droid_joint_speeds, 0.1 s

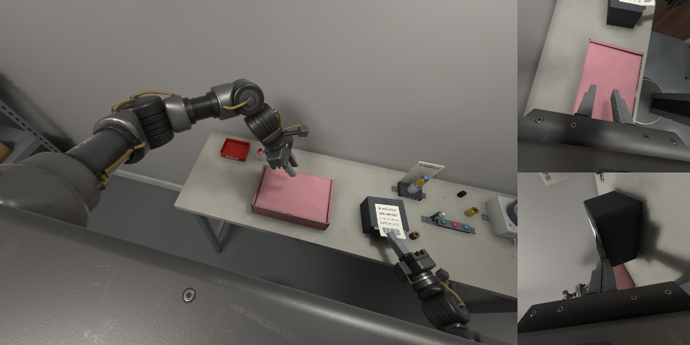R joints 16 53 -93 85 54 12 -30, 431 -320 83, 85 50 -19, -20 -3 -98, 0. L joints 62 18 -74 79 -65 -9 49, 539 17 175, 0 -50 -86, -100 0 0, 28. Torso joints 911. Base. Head 15 58. Camera 117 18 793, 52 14 -84, 26 -97 0

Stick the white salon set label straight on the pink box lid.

[0.03, 0.08, -0.01, 0.15, -0.03, -0.05, -0.05, 1.00, 0.00, 0.00, 0.00, 0.00, 0.00, 0.00, 0.00, 0.75, 0.001, 0.000, 0.000, 0.00, 0.00, 0.00]
